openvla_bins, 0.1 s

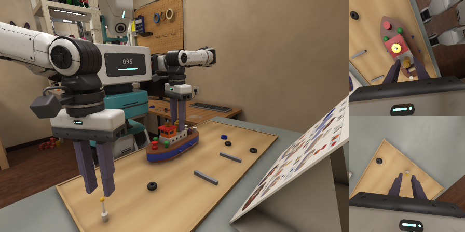R -157 150 363, 3 96 28, -97 -4 24, 32. L 15 39 696, 3 96 29, -48 -24 84, 46. Base. Camera 1161, -3 -96 -29

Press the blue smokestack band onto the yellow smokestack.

128 128 128 128 128 128 64 129 121 126 128 128 128 92 128 128 128
